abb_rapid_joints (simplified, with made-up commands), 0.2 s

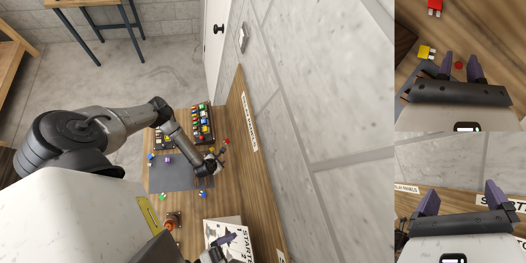R joints -59 -1 -19 135 12 39 138, 196 -156 393, 92 -11 38, -19 -97 17, 94. L joints 32 29 -98 92 -13 -66 -76, 383 115 44, 64 2 -76, 3 -100 0, 32. Torso joints 586. Base. Head 56 69. Camera 191 47 906, 20 30 -93, 83 -56 0
T_ROB_R: MoveAbsJ [-59.0,-1.4,-19.3,135.1,12.3,39.1,137.9], v10, fine, tool0;
T_ROB_R: g_MoveTo 94.0;
T_ROB_L: MoveAbsJ [32.0,28.5,-98.0,91.8,-12.8,-66.1,-76.0], v10, fine, tool0;
T_ROB_L: g_MoveTo 32.0;
Set_torso [586.2];
Set_base [0.0,0.0,0.0];
Set_head [56.3,68.7];

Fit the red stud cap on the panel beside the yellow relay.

T_ROB_L: MoveAbsJ [31.7,28.1,-98.1,90.3,-13.3,-65.1,-75.5], v30, fine, tool0;
Set_head [56.2,68.7];
